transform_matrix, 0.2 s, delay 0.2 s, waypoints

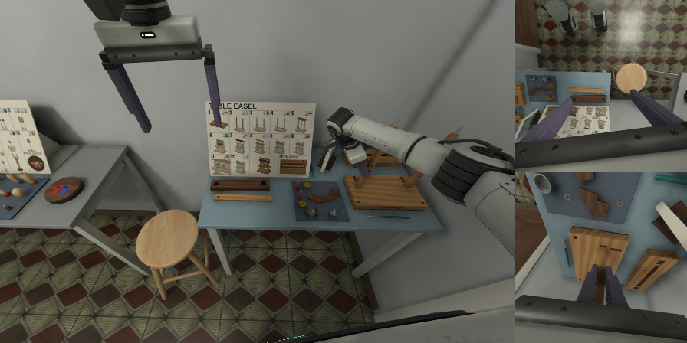R 559 -463 833, -10 -57 -81, 99 -17 0, 18. L 502 88 1135, 0 0 -100, 0 100 0, 128. Base. Head -8 48. Camera 148 -12 1359, 66 -10 -74, -15 -99 0
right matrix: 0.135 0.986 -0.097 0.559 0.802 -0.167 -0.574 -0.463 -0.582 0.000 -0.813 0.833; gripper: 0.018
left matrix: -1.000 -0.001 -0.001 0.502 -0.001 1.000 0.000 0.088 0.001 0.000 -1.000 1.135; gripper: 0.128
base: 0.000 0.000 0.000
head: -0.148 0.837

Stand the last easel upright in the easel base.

right matrix: 0.136 0.986 -0.095 0.559 0.808 -0.166 -0.566 -0.463 -0.574 0.000 -0.819 0.826; gripper: 0.000
left matrix: -1.000 -0.001 0.000 0.501 -0.001 1.000 0.000 0.088 0.000 0.000 -1.000 1.136
base: -0.001 0.000 -0.001
head: -0.145 0.834
